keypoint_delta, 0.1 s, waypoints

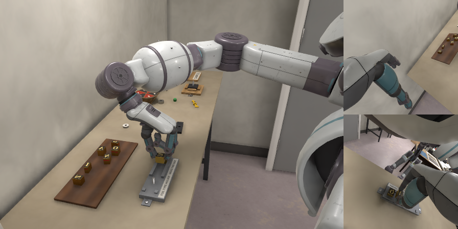R -35 458 627, 0 100 -2, 96 -1 -29, 9, tips 21 36 153, 24 76 155, 9 56 78. L -309 254 238, 0 100 0, 77 0 -63, 119, tips 21 14 152, 30 -130 154, 6 -130 154. Camera 519, 0 46 89, 100 1 0

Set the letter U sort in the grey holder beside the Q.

R500502500509500498491500503t502518495i503482494m500500500 L500500500500499500500499500
